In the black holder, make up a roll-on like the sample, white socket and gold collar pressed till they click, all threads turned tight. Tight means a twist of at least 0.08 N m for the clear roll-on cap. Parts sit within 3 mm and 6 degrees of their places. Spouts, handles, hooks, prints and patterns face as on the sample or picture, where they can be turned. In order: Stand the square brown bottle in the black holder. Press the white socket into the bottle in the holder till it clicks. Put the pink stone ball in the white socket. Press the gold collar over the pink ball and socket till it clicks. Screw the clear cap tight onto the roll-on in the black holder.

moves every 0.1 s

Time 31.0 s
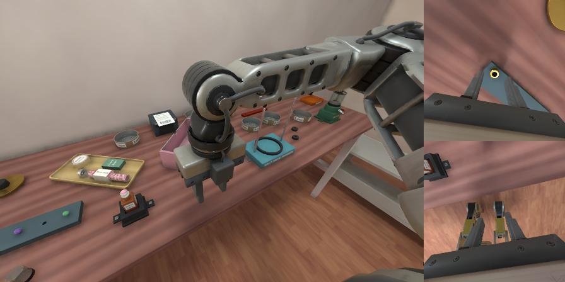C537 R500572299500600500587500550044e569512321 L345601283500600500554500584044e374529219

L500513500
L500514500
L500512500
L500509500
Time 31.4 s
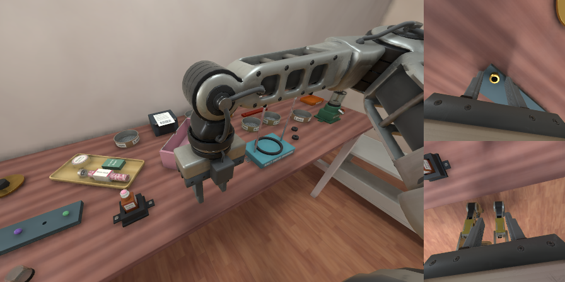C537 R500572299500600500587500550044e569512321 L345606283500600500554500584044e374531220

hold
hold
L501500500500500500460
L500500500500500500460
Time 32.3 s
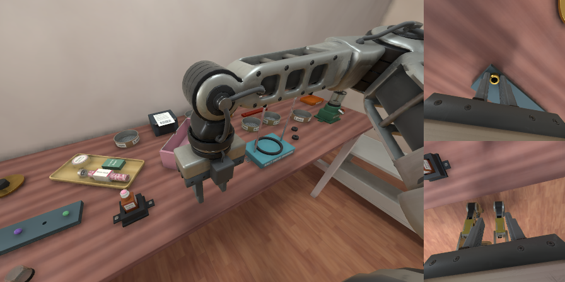C537 R500572299500600500587500550044e569512321 L345607283500600500554500584020e374531220

L500486500
L501472501
L504462502
L516459504
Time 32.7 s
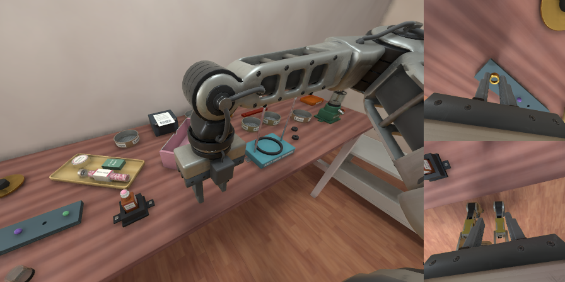C537 R500572299500600500587500550044e569512321 L347594284500600500554500584020e374529218

L530463508
L541475511499500500500e501490499
L548487513e501492504
L552494514e501494508
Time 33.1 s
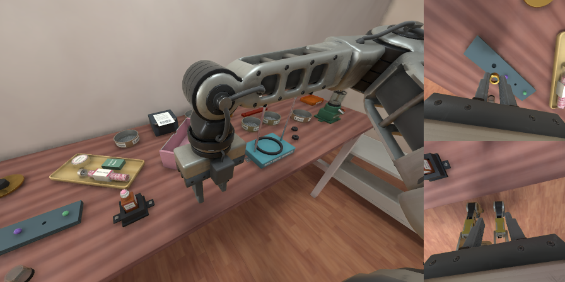C537 R500571299500600500587500550044e569512321 L365584289500600500554501584020e374525217

L553496515e501495510
L553497515e502494515
L552497514e503493518
L552496514e504493521
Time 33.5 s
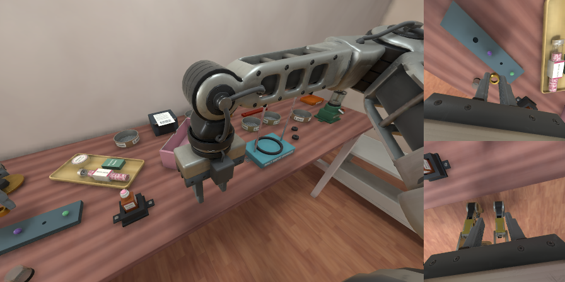C537 R500571299500600500587500550044e569512321 L388582295500600500554501584020e375522223

L552496515e506490525
L552497514
L552496514
L553496515
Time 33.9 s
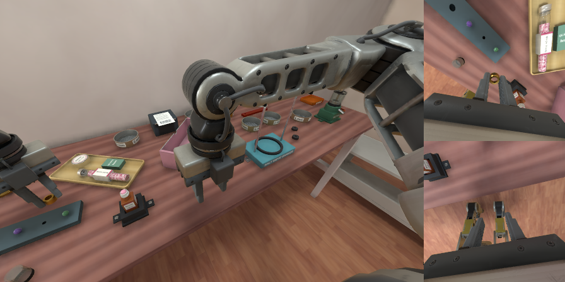C537 R500571299500600500587500550044e569512321 L411581302500600500554501584020e378518236

L552496515
L552496514
L552496514e522490536
L548498513e523491533
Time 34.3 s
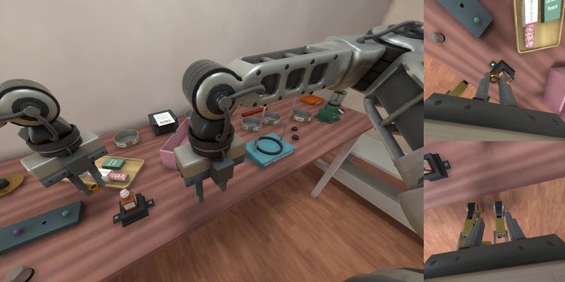C537 R500571299500600500587500550044e569512321 L433579308500600500554501584020e386515251

L541501512e522495529
L526507507
L512510503
L503508501
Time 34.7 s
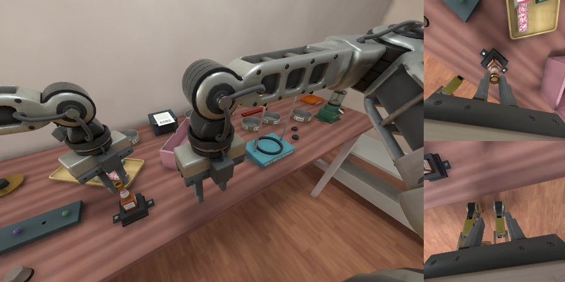C537 R500571299500600500587500550044e569512321 L443581311500600500554500584020e392514260

hold
hold
hold
L500502499
L501504499
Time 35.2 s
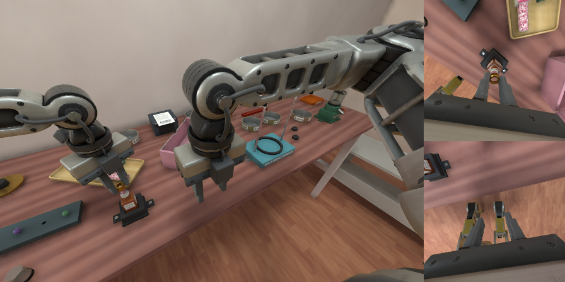C537 R500571299500600500587500550044e569512321 L443583310500600500554500584020e393514260

L500507500
L500509500
L500509500
L500508500
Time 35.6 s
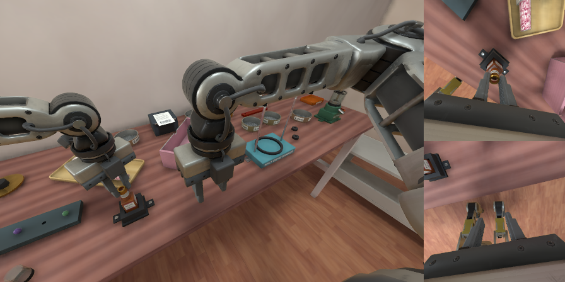C537 R500571299500600500587500550044e569512321 L443586310500600500554500584020e392516261

hold
hold
L500500500
hold
hold
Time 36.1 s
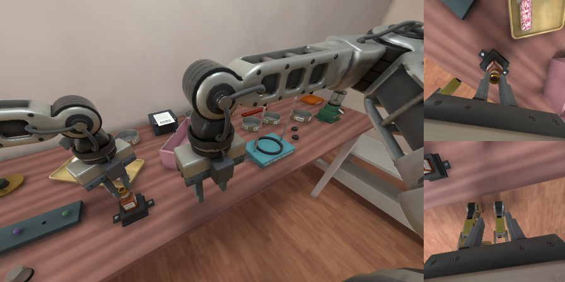C537 R500571299500600500587500550044e569512321 L443587310500600500554500584020e392517261

L500502500
L500503500500500500510
L500502500500500500509
hold
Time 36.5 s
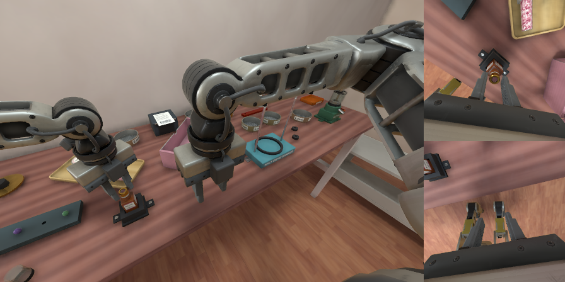C537 R500571299500600500587500550044e569512321 L443588310500600500554500584029e392517261

hold
hold
L500497500
L500494500
L500492500
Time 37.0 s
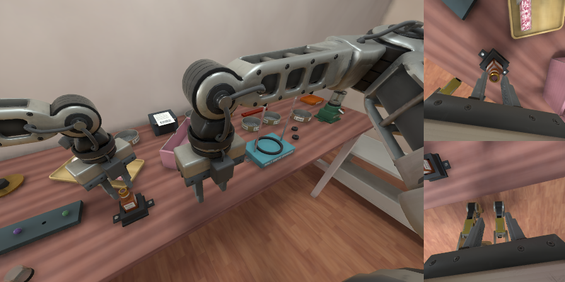C537 R500571299500600500587500550044e569512321 L443587310500600500554500584029e392516261

L499492500
hold
L500499500
hold
L500500500500500500483
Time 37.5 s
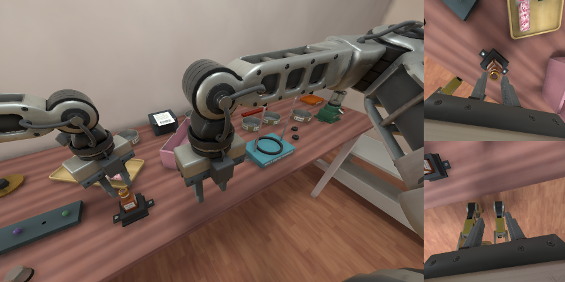C537 R500571299500600500587500550044e569512321 L443585310500600500554500584029e392516261

L500500500
hold
hold
L500501500
L500503500
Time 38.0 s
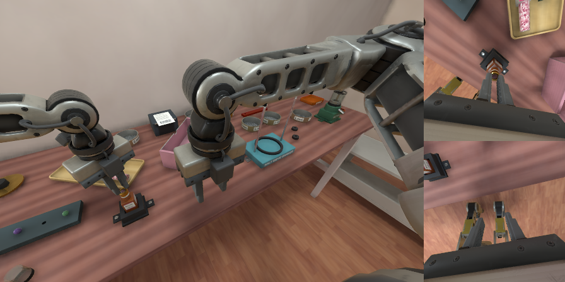C537 R500571299500600500587500550044e569512321 L443585310500600500554500584012e392516261

L500506500
L500508500
L500509500
R500500500 L500511500
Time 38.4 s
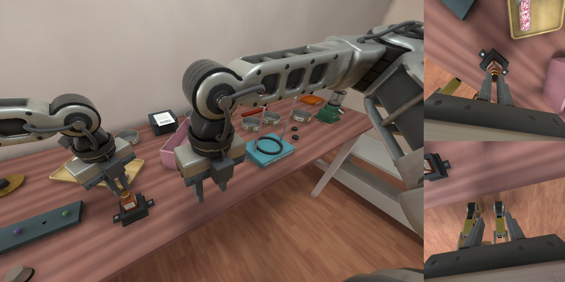C537 R500571299500600500587500550044e569512322 L443586311500600500554500584012e392517261

L500515500
L500518499
L500518500
L500519500
hold
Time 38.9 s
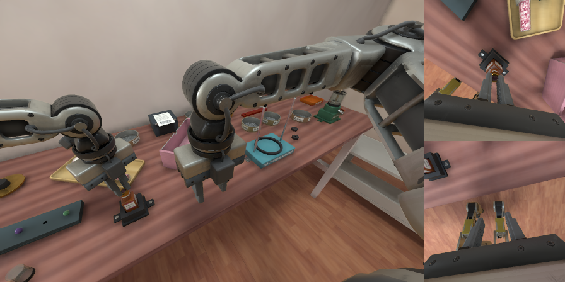C537 R500571299500600500587500550044e569512322 L443587311500600501554499584012e392517262

hold
L500512500
L500506500
L500500500
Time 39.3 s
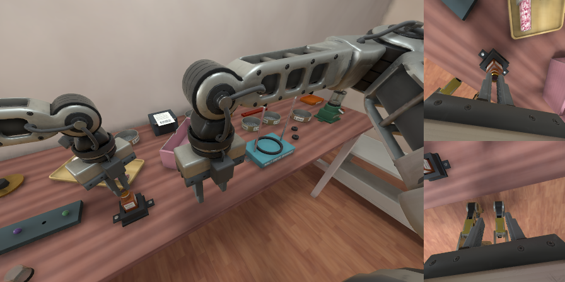C537 R500571299500600500587500550044e569512321 L443586311500600500554500584012e392517261

L500496500
L500490500e500493498
L499486499e500491497
L493482494500497500500e495489490
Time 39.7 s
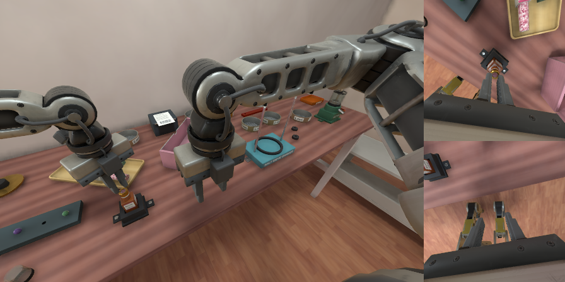C537 R500571299500600500587500550044e569512321 L443583310500600500554500584012e392515260

L484480487500493500500
L474488478500488500500
L466500472500484500538
L461506469500483500500
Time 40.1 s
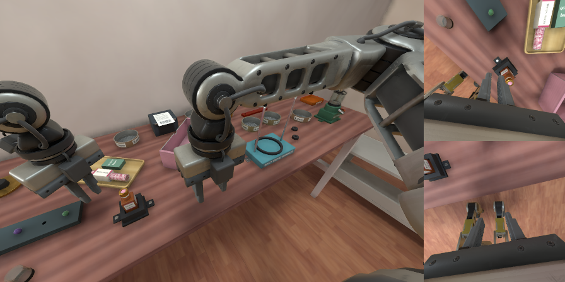C537 R501571299500600500587500550044e569512321 L431579300500600500536500593029e385513248

L461506468500483500500
L462506468500483500500
L462507468499483500500e485511452
L461507469499483501500e489513453
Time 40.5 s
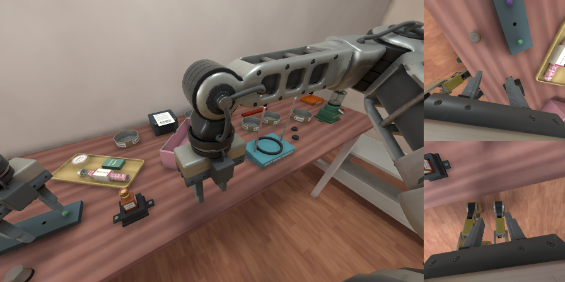C537 R501571299500600500587500550044e569512321 L414581286500600500511500599050e376518227

L463507469499484501500e492515453
L466513472500485500500
L471520476500487500500
L479528483499491500500
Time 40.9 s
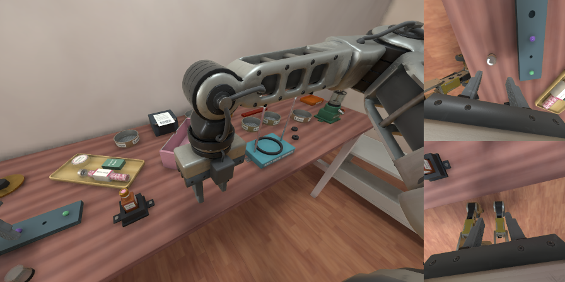C537 R501571299500600500587500550044e569512321 L400588275501600500490500600050e374526209

L488530490499495501500
L495525496500498501500
L499516499500499500500
L500507500
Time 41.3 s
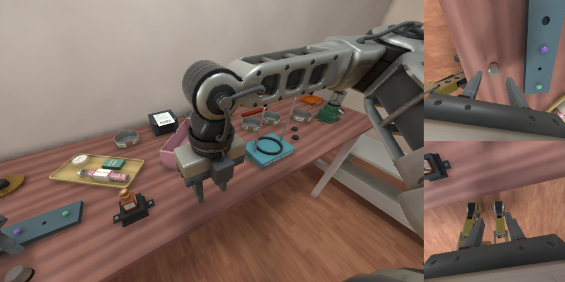C537 R500571299500600500587500550044e569512321 L398597273500600500487500599050e374529206

hold
hold
L500506499
L499512499
